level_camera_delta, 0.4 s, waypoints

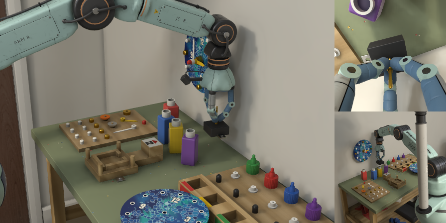R 143 653 1433, 1 100 0, 43 0 90, 1, tips 0 -8 146, 7 4 146, -8 4 146. Base. Camera 779, 0 41 91, 100 -1 0

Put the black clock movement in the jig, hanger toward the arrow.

R433440492499440500517t500520487i475486479m525485480 B500500500
